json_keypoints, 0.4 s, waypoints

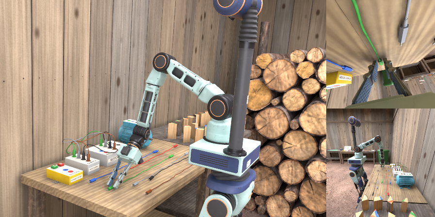R 424 227 24, 1 71 -70, -100 -1 -2, 23. Base. Camera -438 1335 646, 49 -85 -19, -86 -51 6
{"arm": {"points": [423.7, 140.9, 107.7, 445.8, 226.8, 24.0, 402.9, 226.5, 23.4]}, "base": [0.0, 0.0, 0.000]}

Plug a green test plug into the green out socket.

{"arm": {"points": [423.0, 140.0, 106.7, 437.1, 225.7, 22.9, 411.3, 225.7, 22.5]}, "base": [0.1, 0.1, 0.000]}
